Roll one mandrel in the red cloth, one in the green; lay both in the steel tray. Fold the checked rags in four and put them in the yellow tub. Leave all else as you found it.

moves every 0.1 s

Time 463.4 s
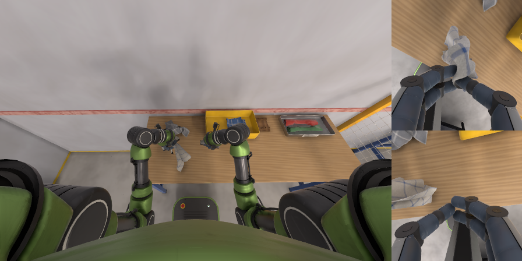C558 R521659327493598521599508494000t500489644i512502645m488502644e558655245 L470658327508599513586487549000t500506642i512494644m488495644e447655240 E500558

Rt500504498i500499500m500499500
Rt500516492i500489495m500488495
Rt500525485i500480489m500480489
Rt500520488i500483491
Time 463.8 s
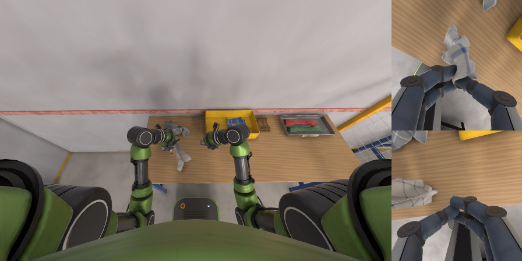C558 R521659327493598521599508494000t500496640i512499643m488499643e558655245 L470658327508599513586487549000t500506642i512494644m488495644e447655240 E500558

Rt500512493i500490494m500490494
Rt500490505i500508503m500508503
Rt500492505i500508504m500508504
Rt500493504m500507503
Rt500498502m500503502
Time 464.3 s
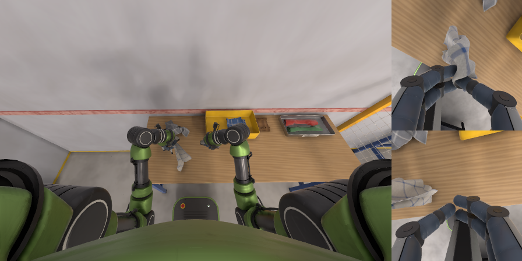C558 R521659327493598521599508494000t500489644i512505646m488505647e558655245 L470658327508599513586487549000t500506642i512494644m488495644e447655240 E500558

Rt500501501i500501500
Ri500499500m500499500
Rt500503501
Rt500504500
Rt500502500
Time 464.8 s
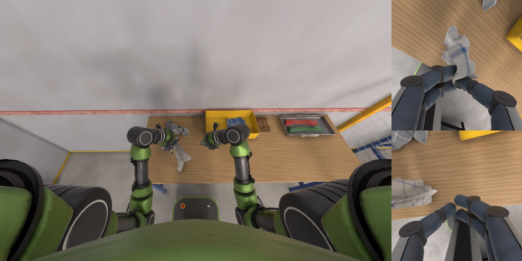C558 R521659327493598521599508494000t500491646i512505647m488505647e558655245 L470658327508599513586487549000t500506642i512494644m488495644e447655240 E500558

Rt500510495i500491496m500491496
Rt500521488i500482491m500482491
Rt500527481i500477486m500476486
Rt500520487i500483490m500483490
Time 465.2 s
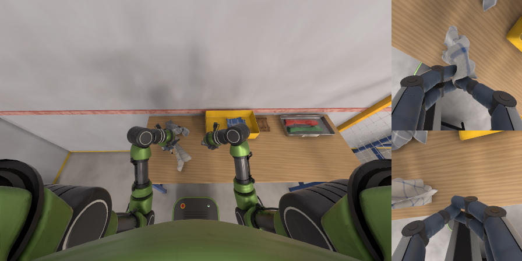C558 R521659327493598521599508494000t500498642i512500645m488500645e558655245 L470658327508599513586487549000t500506642i512494644m488495644e447655240 E500558

Rt500511493i500490494m500490494
Rt500503498i500496498m500496498
Rt500498501i500501500m500501500
Rt500494502i500503501m500504501
Ri500503501m500503501
Rm500503501
hold
Ri500502501
hold
Rt500496501i500503501
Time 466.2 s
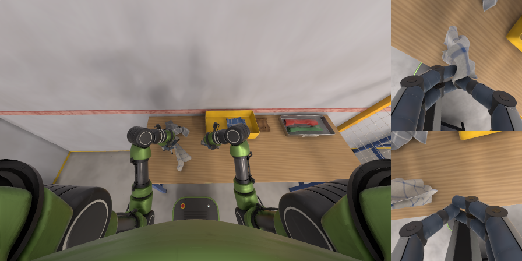C558 R521659327493598521599508494000t500495642i512502645m488502645e558655245 L470658327508599513586487549000t500506642i512494644m488495644e447655240 E500558

hold
Ri500502501 Lt500478487
Rt500503499i500497499m500497499
Rt500515492i500487494m500488494
Rt500525485i500479488m500480489
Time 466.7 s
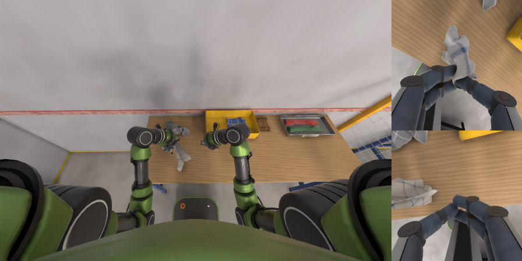C558 R521659327493598521599508494000t500495642i512502645m488502645e558655245 L470658327508599513586487549000t500506642i512494644m488495644e447655240 E500558

Rt500521487i500482490m500482490
Rt500513493i500488494m500488494
Rt500505497i500494497m500494497
Rt500499501i500499500m500499500
Rt500494503i500504502m500504502
Rt500494503i500504502m500504502
hold
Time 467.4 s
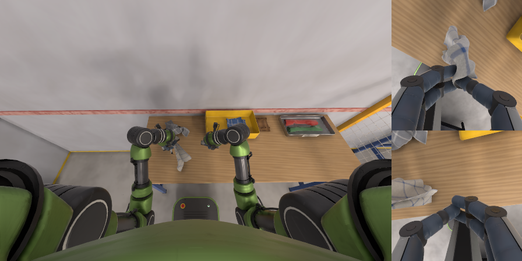C558 R521659327493598521599508494000t500496642i512502646m488502646e558655245 L470658327508599513586487549000t500506642i512494645m488495644e447655240 E500558

Rm500503501
Rt500497501
Rt500506497i500495497m500495497
Rt500518490i500486492m500485492
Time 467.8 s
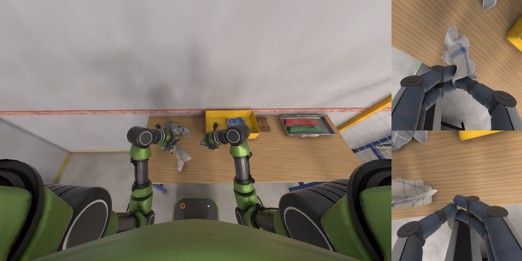C558 R521659327493598521599508494000t500493643i512503646m488504646e558655245 L470658327508599513586487549000t500506642i512494645m488495644e447655240 E500558

Rt500525483i500479487m500478487
Rt500519488i500483490m500483490
Rt500510495i500490495m500490495
Rt500503499i500496498m500496498
Rt500497502i500501501m500501501
Rt500492503i500505502m500505502
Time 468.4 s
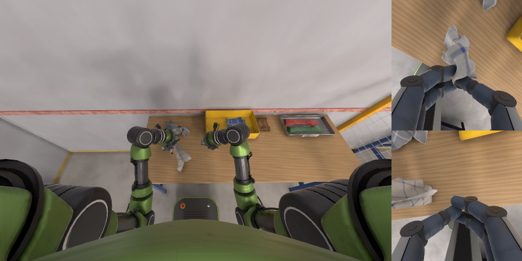C558 R521659327493598521599508494000t500498640i512501645m488501645e558655245 L470658327508599513586487549000t500506642i512494645m488495644e447655240 E500558

Ri500504502m500504502
hold
R500500499501499500500
R500501499502497501500t500503499i500497499m500497499
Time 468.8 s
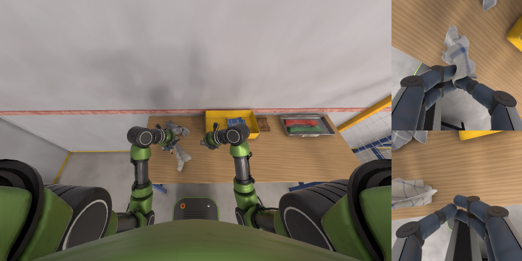C558 R521659327493597521599508494000t500491643i512504646m488504646e558655245 L470658327508599513586487549000t500506642i512494645m488495644e447655240 E500558

R500503498505494502500t500504499m500497498
R501506498507491504500t500500501i500502500m500502500
R501508498509489505500t500493502i500509501m500509501
R502510498510487505500t500495502i500507501m500507501
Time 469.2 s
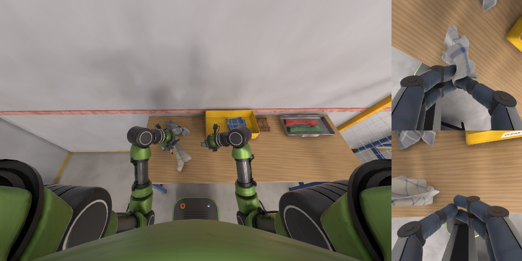C558 R521660327487595527599512504000t500492643i512506646m488506646e559655241 L470658327508599513586487549000t500506642i512494645m488495644e447655240 E500558

R501512498511486505500t500492502i500509501m500509501
R501514498511486506500t500497501i500504500m500504500
R501515498511486506500t500495501i500506500m500506500
R501516498511486506500t500499501i500502500m500502500
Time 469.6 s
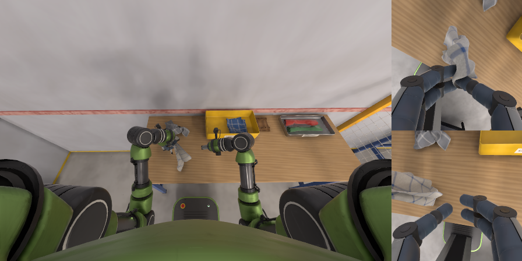C558 R521665327476590536596517522011t500485645i512513647m488513647e559654233 L470658327508599513586487549000t500506642i512494645m488495644e447655240 E500558

R501516498511486506500t500496500i500504500m500505500
R501518498511485506500t500499500i500501500m500501500
R501518498511485506500t500496500i500504500m500504500
R501519498511486506500t500499500i500501500m500501500
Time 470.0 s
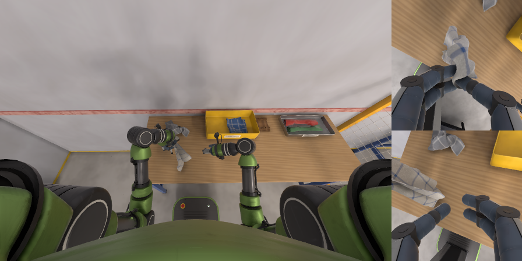C558 R521671327462583542589520541017t500482645i512516647m488517647e558653228 L470658327508599513586487549000t500506642i512494645m488495644e447655240 E500558

R501520498511486506500t500496500i500505500m500504500
R501520499511486506500t500499500i500501500m500501500
R501521499511485506500t500495500i500505500m500505500
R501521499511486506500t500499500i500501500m500501500
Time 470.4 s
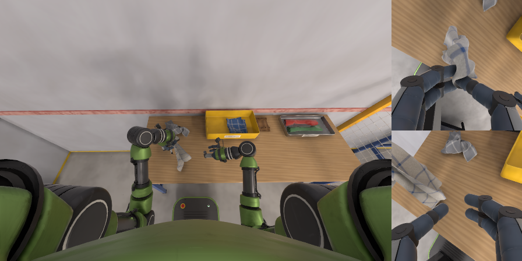C558 R521678327449573545579519558023t500479645i512520647m488520647e556653227 L470658327508599513586487549000t500506642i512494645m488495644e447655240 E500558

R501522499511486506500t500496500i500504500m500504500
R499523499511486506500t500499500i500501500m500501500
R496525500511485505500t500496500i500504500m500504500
R492526501511485505500t500499500i500501500m500501500
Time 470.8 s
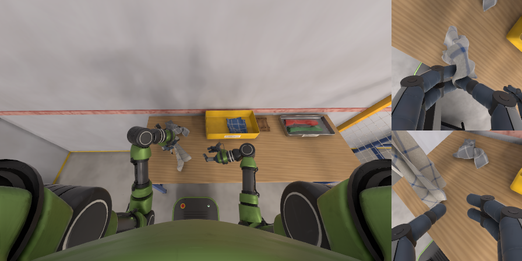C558 R520686327436563544566516573029t500476645i512523647m488523647e555654230 L470658327508599513586487549000t500506642i512494645m488495644e447655240 E500558

R488528503511486505500t500496500i500504500m500504500
R484529504511486506500t500499500i500501500m500501500
R481531504511486506500t500497500i500504500m500504500
R478532504511485506500t500499500i500500499m500501500
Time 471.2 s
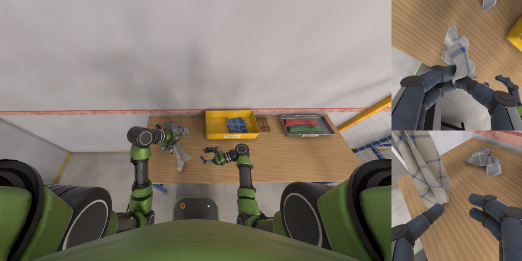C558 R515696329425552540551509585035t500473646i512525647m488525647e556654237 L470658327508599513586487549000t500506642i512494645m488495644e447655240 E500558

R478532504511486505500t500497500i500503500m500503500
R479531504510487505500t500499500i500501500m500501500
R482526504508489504500t500498500i500503500m500502500
R485520503506492503500
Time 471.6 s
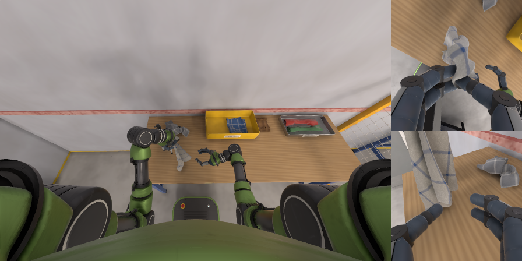C558 R507707330416543533537501593039t500471646i512527647m488527647e558655247 L470658327508599513586487549000t500506642i512494645m488495644e447655240 E500558

R490513501504495502500
hold
R499502499501499500500
hold
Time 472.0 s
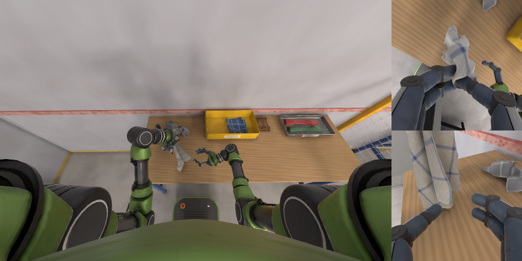C558 R505710331413540530533499595041t500470646i512529647m488528647e558655250 L470658327508599513586487549000t500506642i512494645m488495644e447655240 E500558

hold
hold
hold
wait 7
R496500499
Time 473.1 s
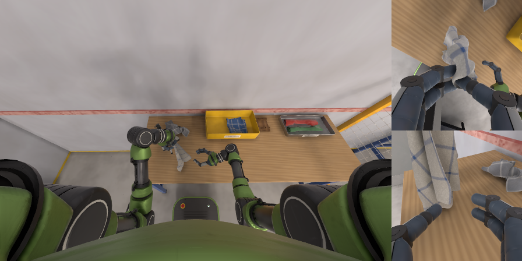C558 R505710331414540530532498595041t500470646i512529647m488528647e558655251 L470658327508599513586487549000t500506642i512494645m488495644e447655240 E500558

R493501498
R488502497
R484503496
R480504496
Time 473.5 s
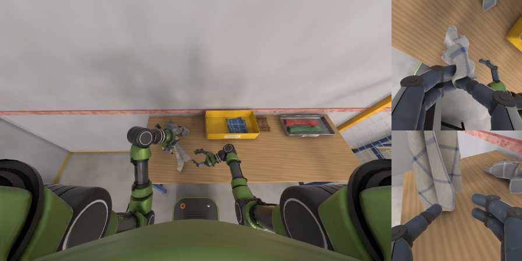C558 R500711330414540530532498595041t500470646i512529647m488528647e557655250 L470658327508599513586487549000t500506642i512494645m488495644e447655240 E500558

R478505496
R479505497
R480504497
R484503497
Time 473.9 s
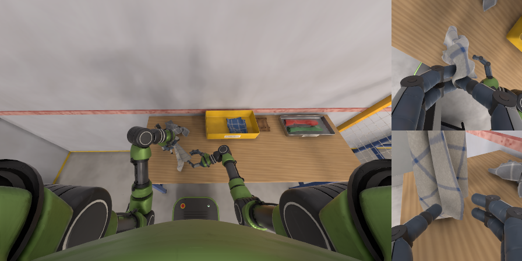C558 R493713330414540530532498595041t500470646i512529647m488528647e557655251 L470658327508599513586487549000t500506642i512493645m488495644e447655240 E500558

R488502497
R493501498
hold
hold
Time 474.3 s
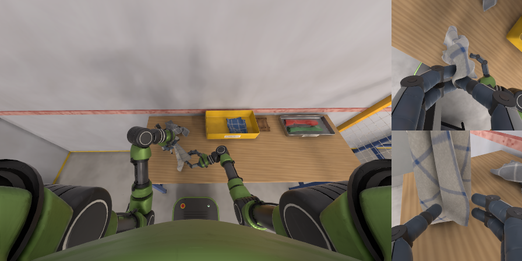C558 R490713329414540530532498595041t500470646i512529647m488528647e557655251 L470658327508599513586487549000t500506642i512493645m488495644e447655240 E500558

hold
Rt500501500m500499500
Rt500505499i500496499m500496499
Rt500504500i500496500m500496500
Rt500506499i500495499m500495499
Rt500514496i500488498m500488497
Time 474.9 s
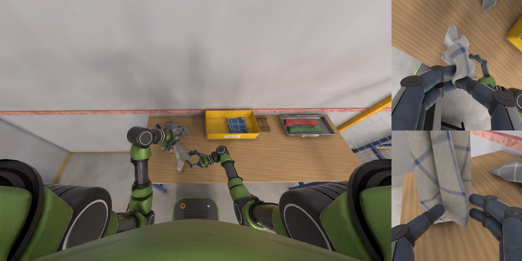C558 R490713329414540530532498595033t500475645i512525646m488525647e557655251 L470658327508599513586487549000t500506642i512493645m488495644e447655240 E500558

Rt500503500i500498500m500497500
Rt500507498i500494499m500494499
Rt500497502i500501501m500502501
Rt500499502i500498501m500499501
Rt500501500i500499500m500498500
Rt500500501i500499501m500499501 Li500518490
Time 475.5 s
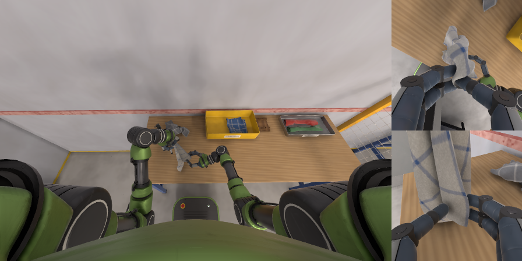C558 R490713329414540530532498595020t500481645i512519646m488518646e557655251 L470658327508599513586487549000t500506642i512493645m488495644e447655240 E500558

Rt500505498i500496499m500497499
Rt500501501i500498501m500498501
Rt500504499i500497499m500497499
Rt500510496i500492497m500491497
Rt500501500i500498500m500498500
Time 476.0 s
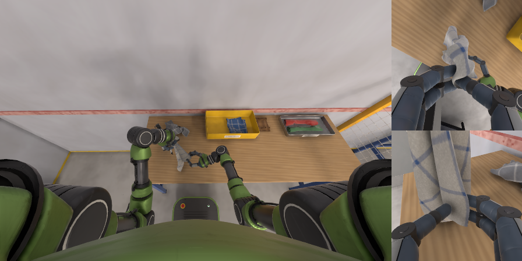C558 R490713329414540530532498595011t500486644i512515645m488514645e557655251 L470658327508599513586487549000t500506642i512493645m488495644e447655240 E500558

Rt500506497i500494498m500494498
Rt500513494i500488496m500489496
Rt500522488i500481492m500482492
Rt500519489i500483492m500483492
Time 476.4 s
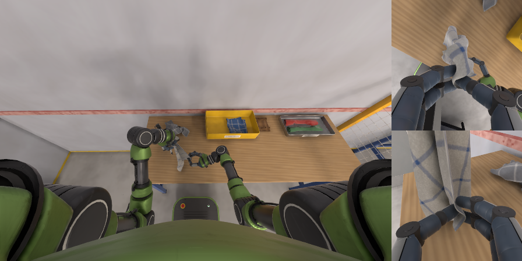C558 R490713329414540530532498595000t500495640i512507643m488507643e557655251 L470658327508599513586487549000t500506642i512493645m488495644e447655240 E500558

Rt500517490i500485493m500485493
Rm500485493
hold
Rt500517490i500485493
Rm500485493
Rt500518490
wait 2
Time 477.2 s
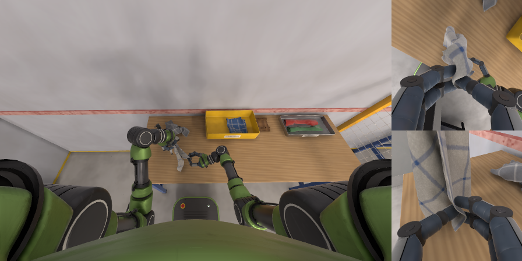C558 R490713329414540530532498595000t500496640i512505644m488505644e557655251 L470658327508599513586487549000t500506642i512493645m488495644e447655240 E500558

Ri500484492m500484492
Rt500518489
hold
hold
Rt500519489
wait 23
R504497499501501498500 L496502499502501500500
R508494498503502496500 L492504499503502500500
R513490498506503493500 L486508500505504500500
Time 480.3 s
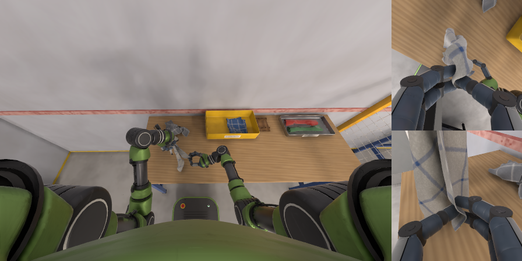C558 R492712329415542532534496594000t500496641i512505644m488505644e557655249 L468659327508598515587486548000t500506642i512493645m488495644e447655238 E500558

R516486498508505491500 L482510501507505501500
R520481499509506489500 L480513502509507501500
R521478499510507487500 L479514503510508501500
R521476500511507486500 L481515504511508501500
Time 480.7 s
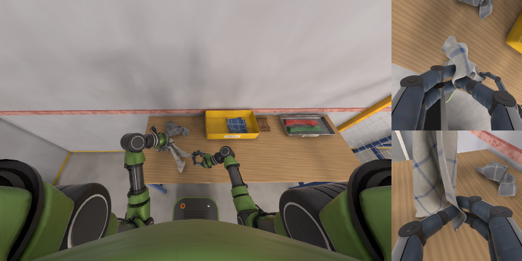C558 R499706330424549543538480590000t500496641i512505644m488505644e558655240 L461664329509596525591482538000t500506642i512493645m488495644e448654233 E500558

R520475500511507486500 L485515504511508501500
R519473500511507486500 L491515504511508501500
R518472500511508487500m500483492 L495513505511508501500
R516471501511508487500 L500513505510508501500
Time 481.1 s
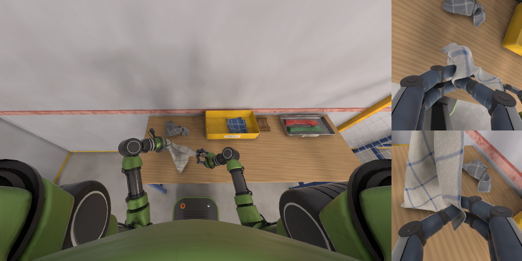C558 R505698330435554554541465584000t500497640i512505644m488505644e560653230 L458668331511593535594479528000t500506642i512493645m488495644e451653228 E500558

R514470502511507487500m500483491 L502512505510507501500
R513468502512507486500i500483492 L505512506510507501500
R512466503512507486500 L506512506511508501500
R511463504512508486500m500483491 L508512507511508501500
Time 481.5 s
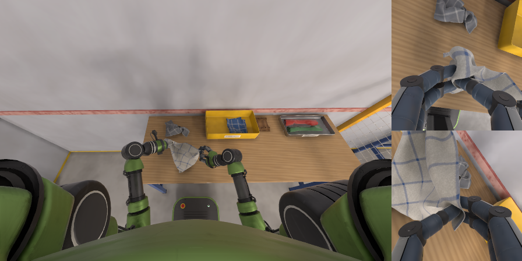C558 R510688332449555566540447575000t500496641i512504644m488505644e562652223 L460673333513588545596477517000t500506642i512493645m488495644e451652224 E500558

R510462506511508486500t500520488 L509511507511508501500
R509460507511507486500i500484491 L510511507511508501500
R508460508511507487500 L510510506511508501500
R506460508511507487500 L511509507511508501500
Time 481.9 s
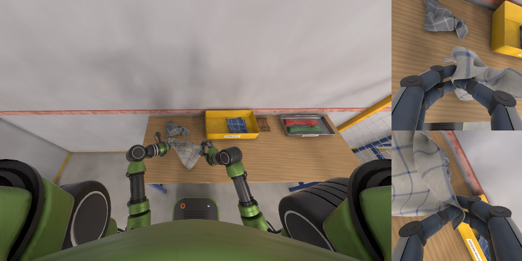C558 R514673335467552578535430562000t500496641i512504644m488505644e565651222 L463677337517581556597477503000t500506642i512493645m488495644e452652222 E500558

R504460509511508486500 L512508507510508501500
R502461509511508486500 L514508507510508501500
R499462509512507486500 L516508506510509500500
R498462509512507486500 L518508506511508500500
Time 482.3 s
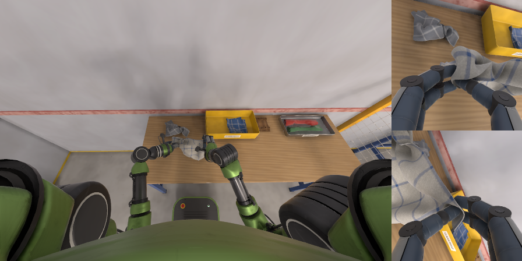C558 R515659338482545587527417549000t500497641i512504644m488505644e567652227 L468680340523574563597479490000t500506642i512493645m488495644e451652221 E500558

R496463510511507487500 L519507506511508500500
R495465510510507487500 L520506506510508501500
R495468509509506488500 L519505506509507501500
R495474507508505490500m500482491 L516504505507506501500
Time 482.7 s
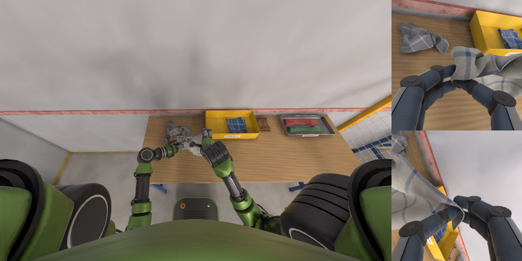C558 R514648342494538593518409538000t500497641i512504644m488505644e565654236 L475682342527567569596481481000t500506642i512493645m488495644e449652221 E500558

R496481505506504493500 L512503503505504500500
R497489502504503496500 L507501501
L504500500502501500500
R500498499 L502499499501501500500
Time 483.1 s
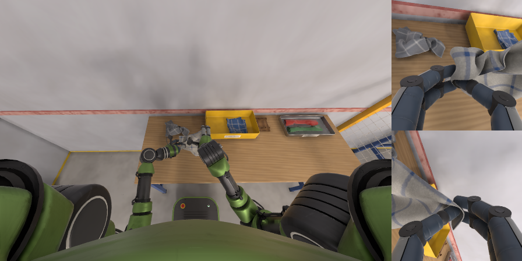C558 R513643343500532595514406532000t500497641i512504644m488505644e563655240 L478683343529564571596482476000t500506642i512493645m488495644e448652221 E500558

hold
hold
Ri500483491
hold
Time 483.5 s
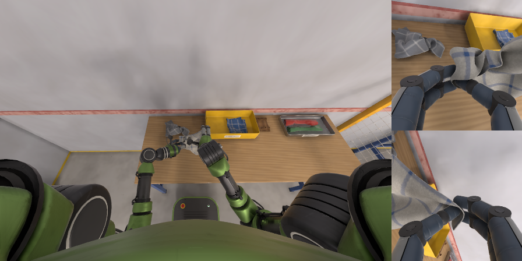C558 R513643343500532595514406532000t500497641i512504644m488505644e563655240 L478682343530564571595482476000t500506642i512493645m488495644e448652222 E500558

hold
L500500499
hold
Lt500481490i500516492m500514493
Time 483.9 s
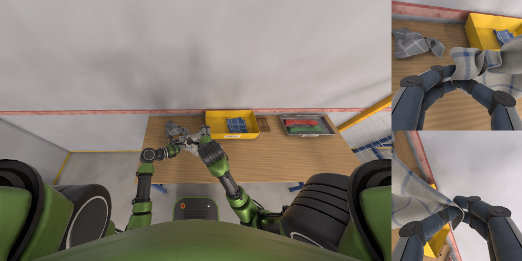C558 R513643343500532595514406532000t500497641i512504644m488505644e563655240 L478683343530564571595482476000t500506642i512493645m488495644e448652222 E500558

L500500499t500492497i500507497m500505498
Lt500505503i500496501m500495502
L500501499t500509503i500493501m500492502
Lt500511503i500493501m500491502
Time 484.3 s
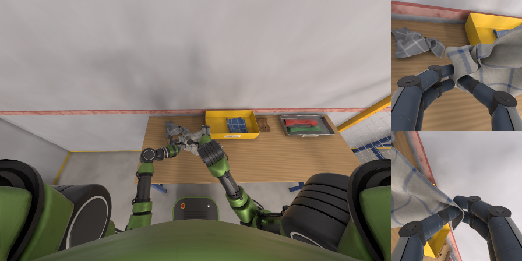C558 R513643343500532595514406532000t500497641i512504644m488505644e563655240 L478683343530564571595482476005t500511644i512488646m488489646e448652222 E500558

Lt500507502i500496501m500495501
Lt500505501i500496501m500495501
Lt500502500i500498500m500498500
Lt500504500i500495500m500495500
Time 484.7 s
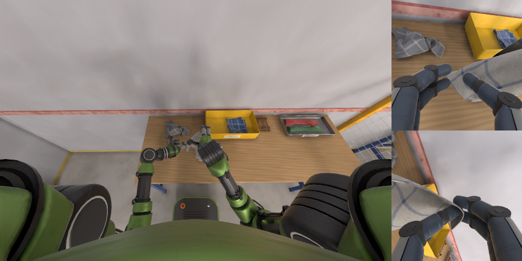C558 R513643343500532595514406532000t500497641i512504644m488505644e563655240 L478683343530564571595482476016t500517645i512484647m488484647e448652222 E500558

L499499499
hold
Li500499500m500499500
Lt500503500i500497500m500497500
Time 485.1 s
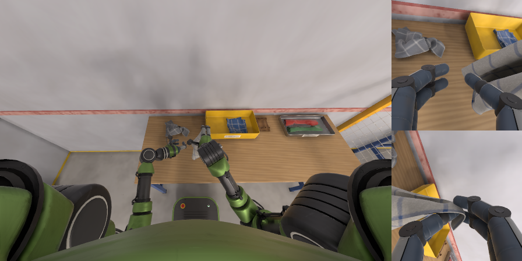C558 R513643343500532595514406532000t500497641i512504644m488505644e563655240 L478683343530564571595482476022t500520645i512481647m488481646e448652222 E500558

L499500499t500503500
hold
hold
L497499496t500503500i500497500m500497500
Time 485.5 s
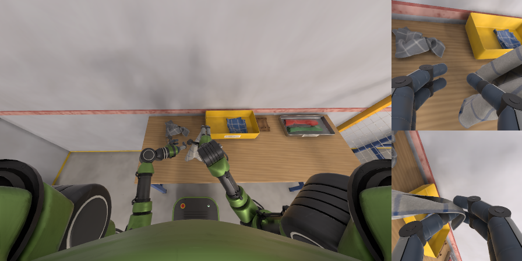C558 R513643343500532595514406532000t500497641i512504644m488505644e563655240 L477683343530564571595482476028t500523646i512478647m488478647e449652222 E500558

L492499492t500501500i500499500m500499500
L485498487t500505500i500495500m500495500
L480498483t500501500i500499500m500499500
L479498482t500504500i500496500m500496500
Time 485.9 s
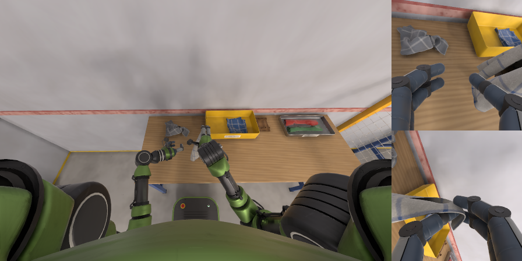C558 R513643343500532595514406532000t500497641i512504644m488505644e563655240 L472683339530564571595482476034t500526646i512475647m488475647e451651219 E500558

L482498484i500497500m500497500
L488500489
hold
hold
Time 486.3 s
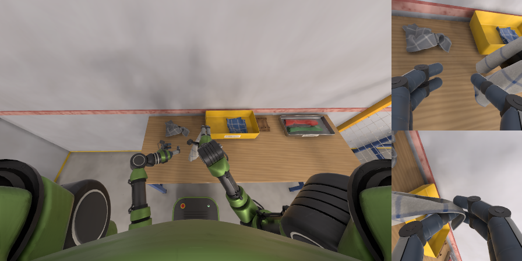C558 R513643343500532595514406532000t500497641i512504644m488505644e563655241 L468682336530564571595482476040t500529646i512472647m488472647e454650217 E500558

L500499499
hold
hold
hold
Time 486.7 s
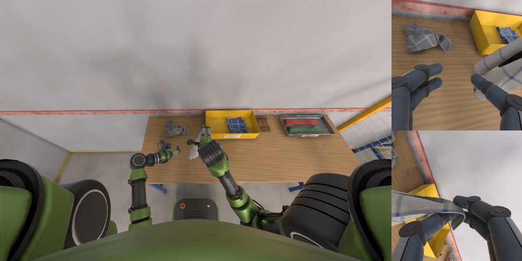C558 R513643343500532595514406532000t500497641i512504644m488505644e563655240 L468682336530564571595482476040t500529646i512472647m488472647e454650216 E500558

hold
hold
hold
hold
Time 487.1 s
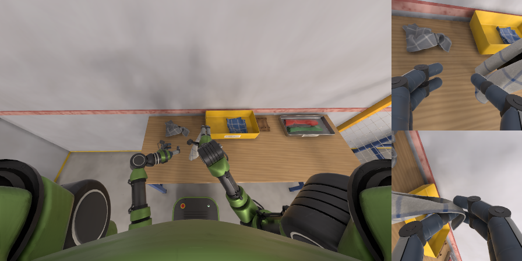C558 R513643343500532595514406532000t500497641i512504644m488505644e563655240 L468682336530564571595482476040t500529646i512472647m488472647e454650216 E500558

hold
hold
hold
hold
